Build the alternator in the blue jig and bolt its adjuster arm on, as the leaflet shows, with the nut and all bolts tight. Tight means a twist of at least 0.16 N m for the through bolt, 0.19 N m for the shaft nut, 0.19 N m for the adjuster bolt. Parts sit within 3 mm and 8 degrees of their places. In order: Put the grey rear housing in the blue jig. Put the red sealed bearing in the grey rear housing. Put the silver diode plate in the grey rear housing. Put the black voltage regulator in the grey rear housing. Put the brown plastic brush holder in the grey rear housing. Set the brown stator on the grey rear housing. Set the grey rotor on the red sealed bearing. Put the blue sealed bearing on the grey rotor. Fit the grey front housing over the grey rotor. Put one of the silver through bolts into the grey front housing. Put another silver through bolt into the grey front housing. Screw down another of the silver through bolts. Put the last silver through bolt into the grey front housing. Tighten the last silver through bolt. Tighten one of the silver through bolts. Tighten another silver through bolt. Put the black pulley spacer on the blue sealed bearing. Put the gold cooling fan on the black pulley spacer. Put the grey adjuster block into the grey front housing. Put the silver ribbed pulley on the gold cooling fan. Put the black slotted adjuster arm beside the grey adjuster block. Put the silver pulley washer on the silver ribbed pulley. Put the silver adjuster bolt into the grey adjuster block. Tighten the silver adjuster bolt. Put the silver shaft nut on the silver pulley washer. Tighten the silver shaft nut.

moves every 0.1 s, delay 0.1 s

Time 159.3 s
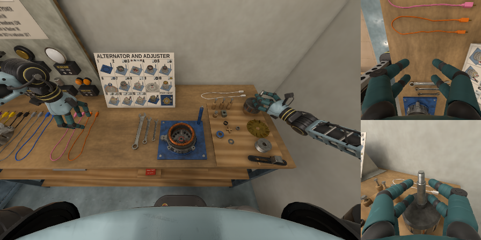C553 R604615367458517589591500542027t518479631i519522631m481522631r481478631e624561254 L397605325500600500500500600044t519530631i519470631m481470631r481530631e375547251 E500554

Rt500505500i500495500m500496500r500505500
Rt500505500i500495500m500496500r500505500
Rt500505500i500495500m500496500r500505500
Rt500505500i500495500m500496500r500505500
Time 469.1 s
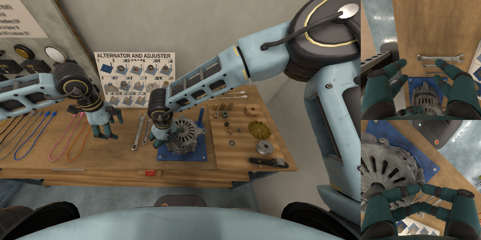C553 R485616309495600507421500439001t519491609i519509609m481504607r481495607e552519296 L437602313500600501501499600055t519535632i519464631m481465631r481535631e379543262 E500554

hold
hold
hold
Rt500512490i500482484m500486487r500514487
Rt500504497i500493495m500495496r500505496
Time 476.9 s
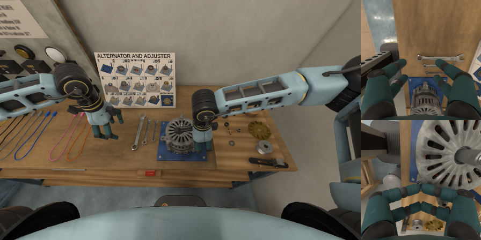C553 R521615304508600501496500600000t519492609i519508609m481505608r481494608e589538296 L437603313500600501501499600055t519535632i519464631m481465631r481535631e379543262 E500554

R497502489499567500500e498502501
R495502490500568500500i500488491m500490492r500510492e498502501
R493502491500568500500t500509493i500487490m500489491r500511491e498502501
R492502493500568500500e498502501
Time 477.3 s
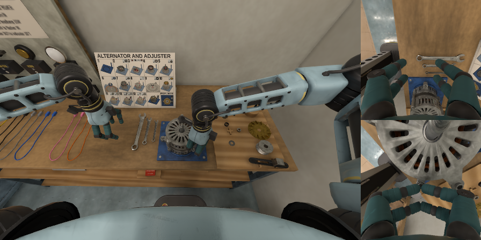C553 R520615301506600495565500576000t519492609i519508609m481505608r481494608e589538296 L437603313500600501501499600055t519535632i519464631m481465631r481535631e379543263 E500554

R491502495499568500500e500499500
R490502497499568500500t500510493i500486489m500488490r500512490
R490502499499568500500t500510492i500485488m500488489r500512489
R490502501499567500500
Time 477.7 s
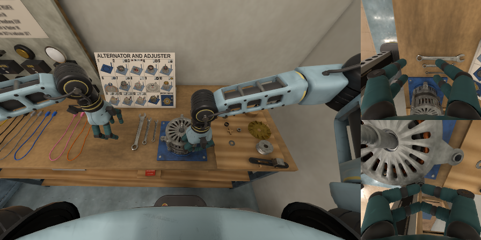C553 R517615299501600492600500510000t519492609i519508609m481505608r481495607e589537296 L437602313500600501501499600055t519535632i519464631m481465631r481535631e379543263 E500554

R491502503500565501500t500511491i500484487m500487488r500513488
R493502504500557501500
R496502504500544501500i500483486m500486487r500514488
R498501503499529500500t500512490i500483485m500485486r500514487
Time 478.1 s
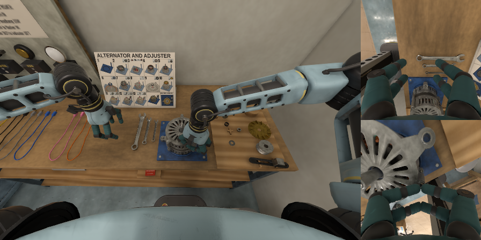C553 R513615300495600494581500441000t519492609i519508609m481505608r481495607e588537296 L437602313500600501501499600055t519535632i519464631m481465631r481535631e379543263 E500554

hold
R501502500500507500500t500513489i500482484m500485485r500515486
hold
Ri500481483m500484484r500516485
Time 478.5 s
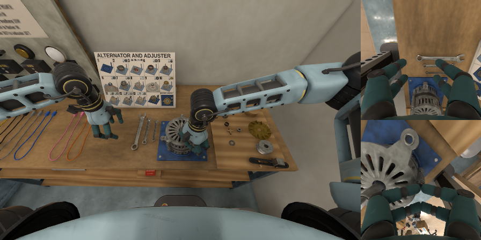C553 R512615301494600495564500423000t519492609i519508609m481505607r481495607e588537296 L437602313500600501501499600055t519535632i519464631m481465631r481535631e379543263 E500554

hold
Rt500511491i500484487m500487488r500513488
Rt500504497i500494496m500495496r500505496
Rt500499500i500501500m500501500r500499500
Rt500497500i500504500m500503500r500497500
Rt500495500i500506500m500505500r500495500
hold
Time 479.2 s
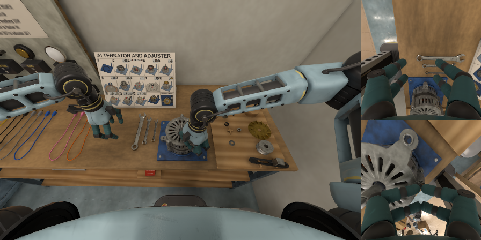C553 R512615301494600495563500423003t519491608i519510608m481507608r481493608e588536296 L437602313500600501501499600055t519535632i519464631m481465631r481535631e379543262 E500554

Rt500496501i500502501
R501499499t500499500m500503500r500497500
R501499499500499501500m500503501r500498501
R501498498500493500500r500498501
R502498497500484500500m500502501r500498501
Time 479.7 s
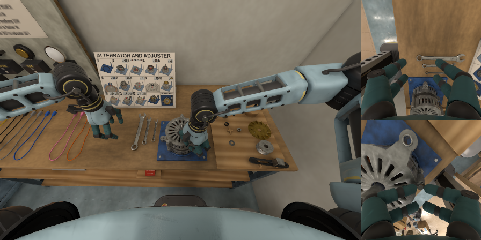C553 R513615301493600495563500423010t519486609i519513609m481511608r481488608e589537296 L437602313500600501501499600055t519535632i519464631m481465631r481535631e379543262 E500554

R504498495500467500500i500501500e500498500
R507499494500451500500t500500501
R510499494500438500500
R512500495500431500500
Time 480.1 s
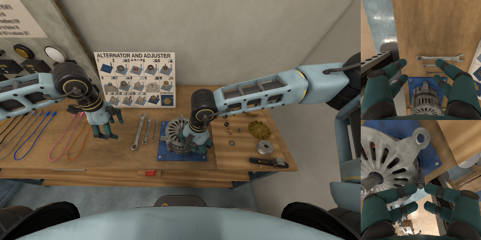C553 R514615300495600493584500446011t519487609i519513609m481513609r481487608e588537296 L437602313500600501501499600055t519535632i519464631m481465631r481535631e379543262 E500554

R513500498500427500500
R513500500500426500500e501501500
R513500503500425500500e500499500
R512499505500425500500
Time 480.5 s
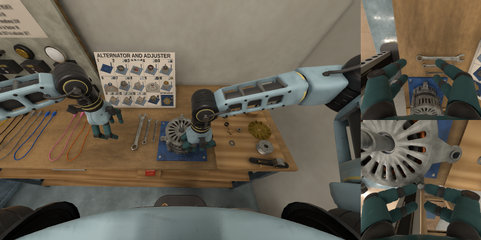C553 R517615299502600492597500523011t519486609i519514609m481513609r481487609e589538296 L437602313500600501501499600055t519535632i519464631m481465631r481535631e379543262 E500554

R510499508500425500500
R508500510500425499500
R505500511500425499500
R503500511500426500500e498498500
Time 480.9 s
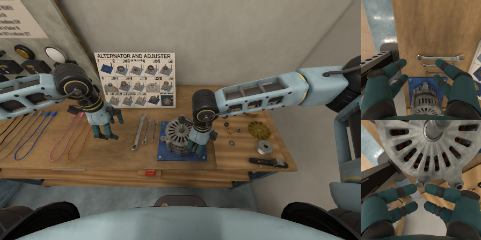C553 R521616302507600496547500589011t519486609i519514609m481513609r481487609e590538296 L437603313500600501501499600055t519535632i519464631m481465631r481535631e379543262 E500554

R500500511500428500500
R498500509501433500500
R497500507501447500500
R497500504501462500500
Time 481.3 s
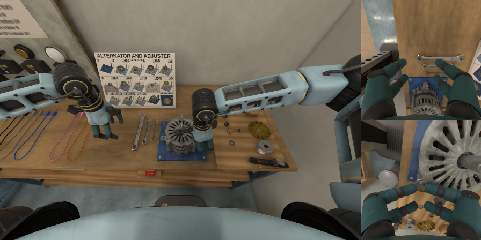C553 R521615306508600504459500591011t519486609i519514609m481513609r481487609e589538296 L437602313500600501501499600055t519535632i519464631m481465631r481535631e379543262 E500554

R498500502500478500500
hold
hold
hold
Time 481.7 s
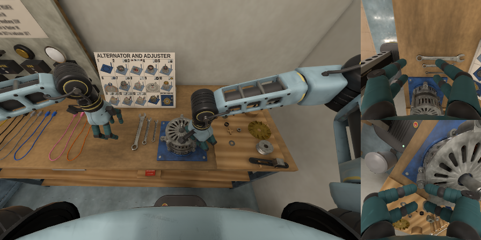C553 R520615307507600506437500578011t519486609i519514609m481513609r481487609e589538296 L437602313500600501501499600055t519535632i519464631m481465631r481535631e379543262 E500554

hold
R501500498500501500500t500505500i500495500m500495500r500504501
R501501498500502500500
Rt500505499i500495500m500495500r500505500
Rt500500499m500495500r500505500
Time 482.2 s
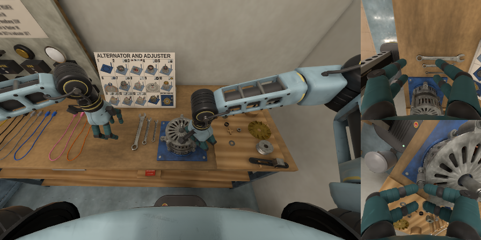C553 R520616307507600506437500578005t519490610i519511609m481510609r481489609e589538296 L437602313500600501501499600055t519535632i519464631m481465631r481535631e379543262 E500554

Ri500500499m500495500r500505500
Rt500501500i500499499m500500499r500501500
Rt500504498i500495497m500497497r500503497
hold
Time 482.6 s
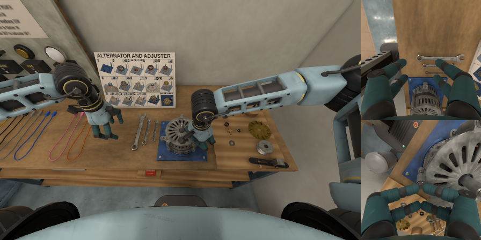C553 R520616307507600505438500578004t519490609i519510609m481507609r481493610e589538296 L437603313500600501501499600055t519535632i519464631m481465631r481535631e379543262 E500554

hold
R501500499500502500500
R502501498500513500500m500497498r500503498
R503501496500526500500t500503499i500496498
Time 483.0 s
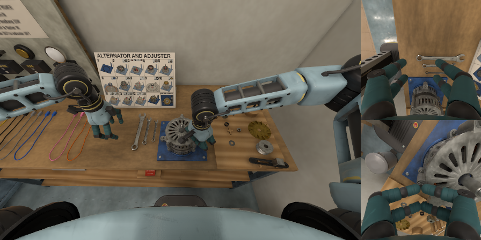C553 R520615307507600505439500579001t519492608i519509608m481506608r481493608e589538296 L437602313500600501501499600055t519535632i519464631m481465631r481535631e379543262 E500554

R504501493500543500500i500495497m500496497r500504497e500498500
R505501491500555500500
R503501489500563499500t500504497i500494496m500495496r500505496
R502501488500566499500
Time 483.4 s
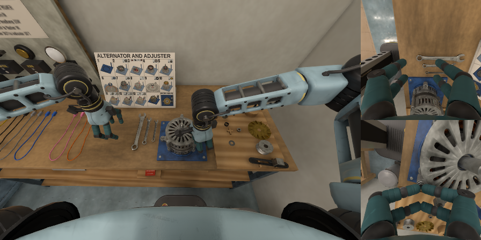C553 R521616305508600501482500598001t519492608i519509608m481506607r481494608e589538296 L437603313500600501501499600055t519535632i519464631m481465631r481535631e379543263 E500554

R499501488500568499500t500505497i500492495m500494496r500506496
R498501488500568500500
R496501489500568500500i500491494m500493495r500507495e500500500
R494501491500568500500e500498500
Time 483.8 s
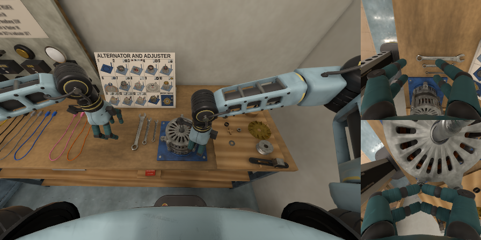C553 R520616301507600496555500584001t519492608i519509608m481505607r481494607e589539296 L437603313500600501501499600055t519535632i519464631m481465631r481535631e379543262 E500554

R492501492500568500500t500506496i500490493m500492494r500508494
R491501494500568500500
R490501496499568500500t500507495i500489492m500491493r500509493
R490501498499568500500
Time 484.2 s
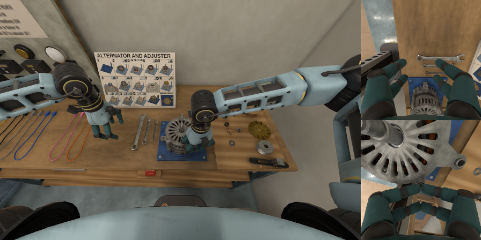C553 R517615299502600492598500522000t519492608i519509608m481505607r481494607e589538296 L437602313500600501501499600055t519535632i519464631m481465631r481535631e379543262 E500554

R490501500499568500500t500508494i500488491m500490492r500510492e497498501
R491501502500567500500
R493501504500560500500i500487490m500489491r500511491
R495501504500549501500
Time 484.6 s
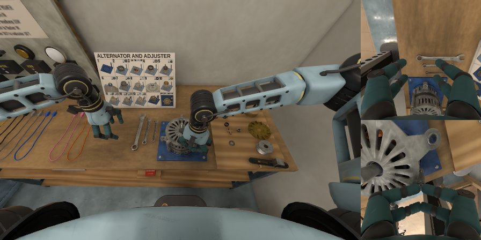C553 R514616300496600493586500449000t519492608i519509608m481505607r481494607e588538296 L437603313500600501501499600055t519535632i519464631m481465631r481535631e379543262 E500554

R498501503500532501500t500509493i500486489m500489490r500512490
R500501501500517501500
Rt500510492i500485488m500488489r500513489
hold
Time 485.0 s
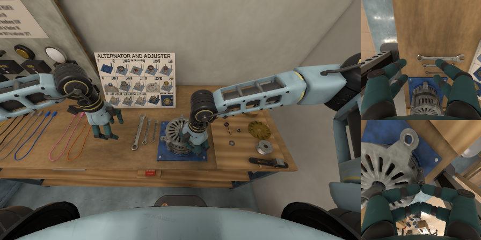C553 R512616301493600495563500422000t519492608i519509608m481505607r481495607e588537296 L437603313500600501501499600055t519535632i519464631m481465631r481535631e379543262 E500554

Rt500511492i500484487m500487488r500513488
hold
Rt500506496i500491494m500493494r500508494
Rt500500499i500500499m500501500r500500501
Rt500498500i500502500m500502500r500498500
Rt500495500i500505500m500504500r500496500
Rr500496499
hold
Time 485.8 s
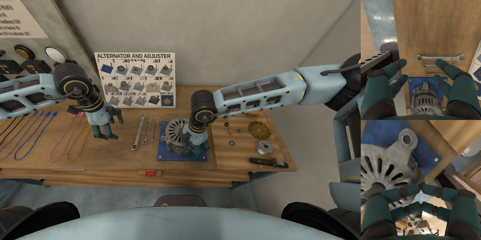C553 R512616301493600495562500422003t519490608i519510608m481507607r481493608e589538296 L437603313500600501501499600055t519535632i519464631m481465631r481535631e379543262 E500554

Ri500501500m500503500r500497500
Rm500504501r500497501
R501499498500496500500i500500501r500497501
R501499497500489500500t500500501m500503501r500498501
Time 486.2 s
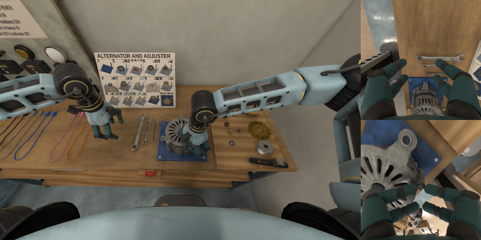C553 R512616301493600495562500422010t519487608i519513608m481511608r481489608e589538296 L437603313500600501501499600055t519535632i519464631m481465631r481535631e379543262 E500554

R503498496500476500500
R505499494500459500500m500501501r500499501
R508499494500445500500e500500500
R511500494500434500500
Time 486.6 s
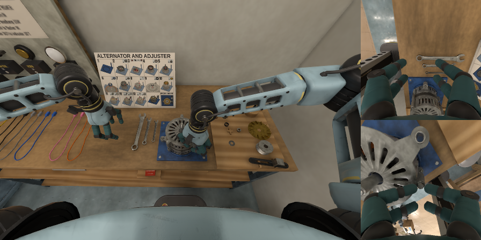C553 R513616300495600493583500445010t519487609i519513609m481513608r481487609e589538296 L437603313500600501501499600055t519535632i519464631m481465631r481535631e379543262 E500554

R513499496500429500500
R513499498500426500500
R513499501500425500500
R512500504500425500500e500499500
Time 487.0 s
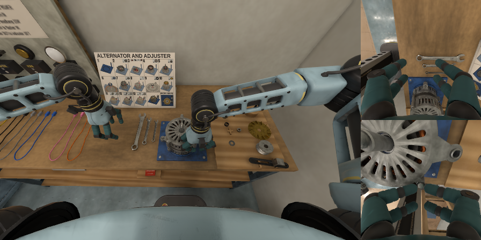C553 R517615299502600492598500521010t519487609i519513609m481514609r481487609e589538296 L437603313500600501501499600055t519535632i519464631m481465631r481535631e379543262 E500554

R511500507500425500500
R509500509500425500500
R507500510500425500500
R504500511500425500500
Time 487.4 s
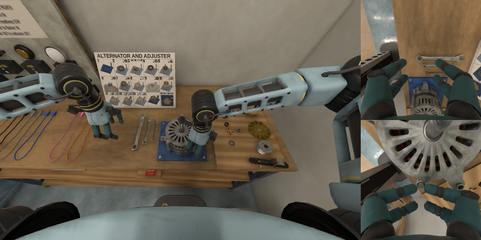C553 R521616301507600496548500588010t519487609i519513609m481514609r481487609e589538296 L437603313500600501501499600055t519535632i519464631m481465631r481535631e379543262 E500554

R502499511500427500500e499497500
R499500511501430500500
R497500509501440500500
R497501505500454500500
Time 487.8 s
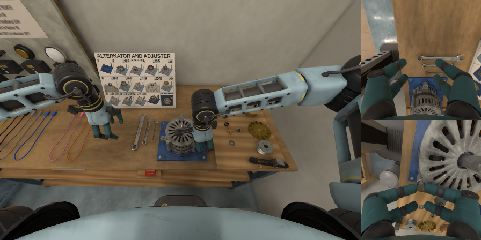C553 R521616306508600504461500592010t519487609i519513609m481514609r481487609e589538296 L437603313500600501501499600055t519535632i519464631m481465631r481535631e379543262 E500554

R498501503500470500500
R499500501
hold
hold
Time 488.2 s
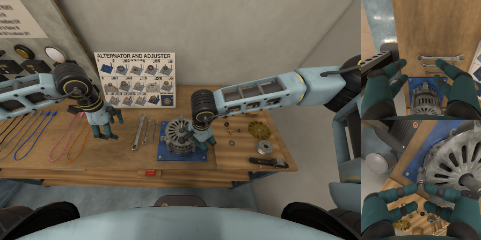C553 R520616307507600505439500579010t519487609i519513609m481514609r481487609e589538296 L437603313500600501501499600055t519535632i519464631m481465631r481535631e379543262 E500554

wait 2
Rt500505500i500495500m500495500r500505500
R501500499500499499500
Rt500505500i500495500m500495500r500505500
Rt500499500i500500499m500495500r500505500
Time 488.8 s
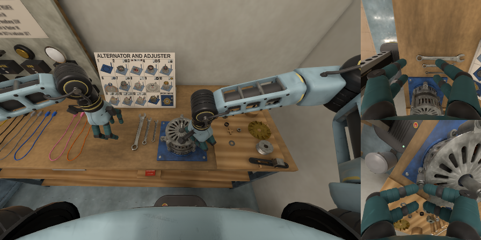C553 R520616307507600505438500578004t519490609i519511609m481511609r481490609e589538296 L437603313500600501501499600055t519535632i519464631m481465631r481535631e379543262 E500554

R501500499i500500499m500495500r500505500
Rt500504497i500495496m500497497r500504497
Ri500495497m500498497
Rt500504498
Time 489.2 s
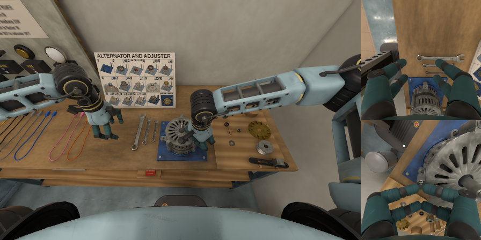C553 R520616307507600505437501578002t519491608i519509608m481507609r481494609e589538296 L437603313500600501501499600055t519535632i519464631m481465631r481535631e379543262 E500554

Ri500497499m500498498
R501500499501502500500i500496499m500497498
R502500497501513500500t500503499i500495498r500503498
R504501496500526500500
R505501493500543500500t500504498i500494497m500495497r500504497
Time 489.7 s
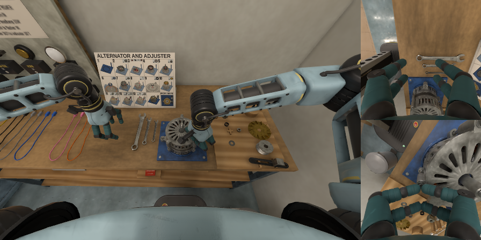C553 R520616307508600506440500580001t519492608i519509608m481507608r481494608e589538296 L437603313500600501501499600055t519535632i519464631m481465631r481535631e379543262 E500554

R505501490500555500500e500501500
R503501489501563500500t500505497i500493496m500494496r500505496e500499500
R502502488500567500500i500492495r500506496
R500502488500568500500
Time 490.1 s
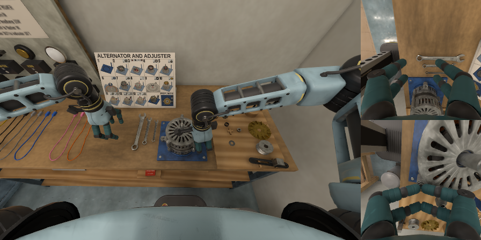C553 R521616304509600501491500600000t519492609i519509608m481506607r481494607e589538296 L437603313500600501501499600055t519535632i519464631m481465631r481535631e379543262 E500554

R498502488500568500500t500506496i500491494m500493495r500507495
R496502489500568500500e498501501
R494502490500568500500t500507495i500490493m500492494r500508494e498500501
R492502492500568500500e498499501
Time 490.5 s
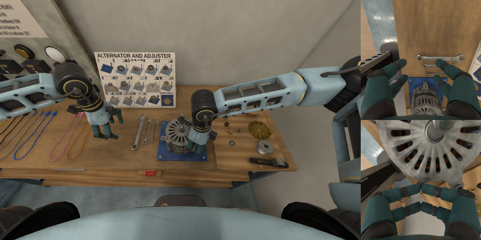C553 R520616301507600495562500578000t519492608i519509608m481506607r481495607e589539296 L437603313500600501501499600055t519535632i519464631m481465631r481535631e379543262 E500554

R491502493500568500500t500508494i500488492m500491493r500509493
R491501495500568500500
R490501497500568500500i500487491m500490492r500510492
R490501500500568501500
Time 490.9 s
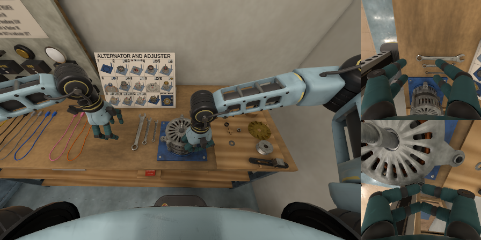C553 R517616299502600492599499513000t519492608i519509608m481505607r481495607e589539296 L437603313500600501501499600055t519535632i519464631m481465631r481535631e379543262 E500554

R491501502500567501500t500509493i500486490m500489491r500511491e499498500
R493501503500559501500e498498500
R495501503500549500500t500510492i500486489m500488490r500512490e499496500
R497501502499532500500i500485488r500512489
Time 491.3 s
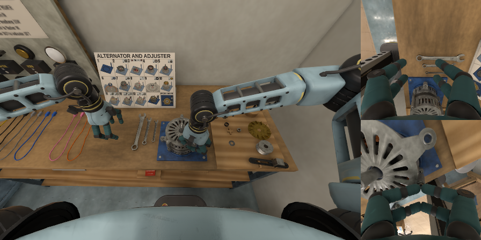C553 R513616300495600494582500442000t519492609i519508608m481505607r481495607e588538296 L437603313500600501501499600055t519535632i519464631m481465631r481535631e379543262 E500554

hold
R500501499500507501500t500511491i500484487m500487489r500513488
hold
Rt500512490i500483485m500486487r500514487
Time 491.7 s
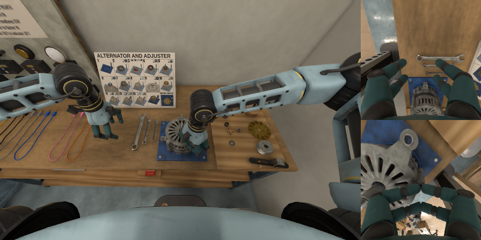C553 R512616301494600495563500422000t519492609i519508608m481505607r481495607e588537296 L437603313500600501501499600055t519535632i519464631m481465631r481535631e379543262 E500554

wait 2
Rt500507495i500490493m500492494r500508494
Rt500499500i500499500m500501500r500499500
Rt500498500i500502500m500502500r500498500
Rt500495500i500505500m500504500r500496500
Rm500504499r500496499
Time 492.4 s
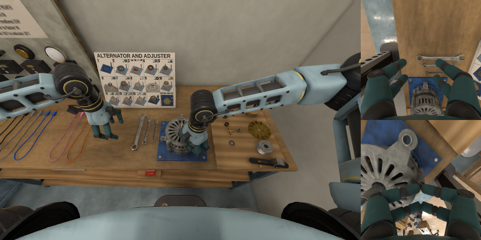C553 R512616301494600495562500422001t519491608i519509608m481507608r481493608e588537296 L437602313500600501501499600055t519535632i519464631m481465631r481535631e379543262 E500554

hold
Rm500503500r500497500
Rm500503501r500497501
R501499498500496500500m500503502
R502499498500489500500r500498502
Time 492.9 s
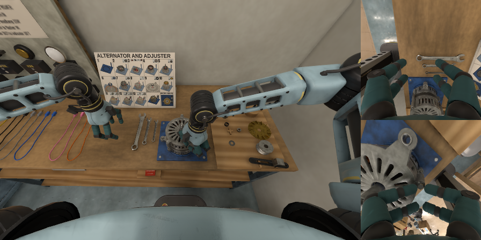C553 R512616301493600495562500422010t519487609i519513609m481511607r481489607e588537296 L437602313500600501501499600055t519535632i519464631m481465631r481535631e379543262 E500554

R504499496500476500500
R506499494500459500500i500500501r500499501
R508499493500444500500
R511499494500434500500
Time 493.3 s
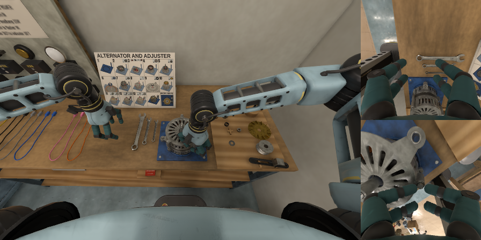C553 R513616300495600493579500438010t519487609i519513609m481513609r481487609e589538296 L437603313500600501501499600055t519535632i519464631m481465631r481535631e379543262 E500554

R513499497500429500500e499502500
R513499499500426500500e499500500
R513499502500425500500e499500500
R512500504500425500500e499500500
